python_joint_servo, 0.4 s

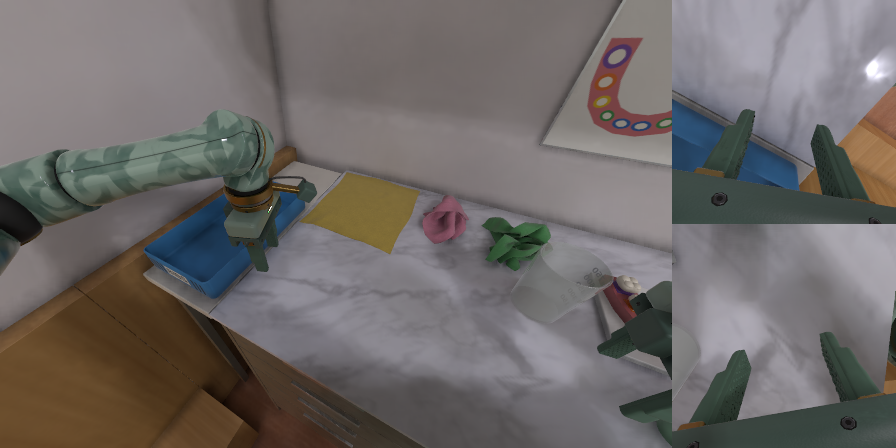R joints 93 76 -71 137 -127 121 -61, 371 -305 117, 0 0 -100, -99 16 0, 61. L joints 98 48 -79 115 131 -121 23, 475 207 108, 0 0 -100, -100 -9 0, 50. Torso joints 217. Base. Head 12 42. Camera 203 17 456, 73 16 -67, 21 -98 0
right.servo_j([1.621, 1.333, -1.235, 2.394, -2.216, 2.113, -1.072])
right.gripper.move(0.061)
left.servo_j([1.718, 0.845, -1.382, 2.006, 2.290, -2.112, 0.399])
left.gripper.move(0.050)
torso.move(0.217)
base.move(0.000, 0.000, 0.000)
head.move(0.211, 0.734)

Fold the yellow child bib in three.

right.servo_j([1.595, 1.358, -1.117, 2.450, -2.210, 2.163, -1.073])
left.servo_j([1.849, 0.877, -1.454, 2.072, 2.315, -2.059, 0.411])
torso.move(0.179)
head.move(0.209, 0.734)
